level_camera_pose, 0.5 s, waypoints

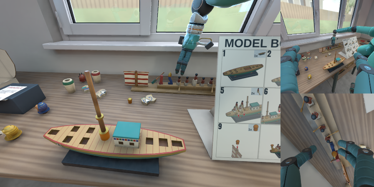R 195 179 489, -9 99 5, -47 0 -88, 52, tips 0 -35 146, 12 34 147, -12 34 147. L -391 -142 -50, 63 11 77, 77 0 -64, 126, tips 0 75 145, 12 -74 147, -12 -74 147. Base. Head -20 33. Camera 290, 0 55 84, 100 0 0
R549545372491599505453500412052t500500500i500500500m500500500 L402465238563511577577500436126t500500500i500500500m500500500 B500500500 E500500

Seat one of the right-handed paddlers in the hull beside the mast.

R549547372491599505453500412052t500499500 L402464237563512577577501436126
